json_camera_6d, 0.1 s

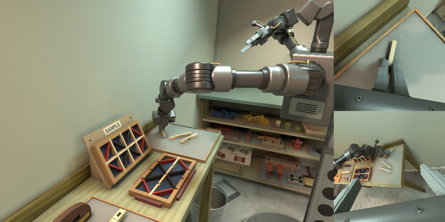R 430 -352 1254, -81 59 0, 8 11 99, 110. L -28 92 1216, -12 66 74, 98 -4 20, 7. Camera 509, 2 -95 -32
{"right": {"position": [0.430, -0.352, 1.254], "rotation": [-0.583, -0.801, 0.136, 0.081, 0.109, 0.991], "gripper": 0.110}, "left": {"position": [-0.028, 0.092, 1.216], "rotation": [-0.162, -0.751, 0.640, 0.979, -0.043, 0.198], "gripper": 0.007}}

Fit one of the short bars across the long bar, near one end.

{"right": {"position": [0.430, -0.352, 1.254], "rotation": [-0.582, -0.801, 0.137, 0.082, 0.109, 0.991], "gripper": 0.110}, "left": {"position": [-0.027, 0.076, 1.208], "rotation": [-0.162, -0.752, 0.640, 0.979, -0.042, 0.198], "gripper": 0.000}}
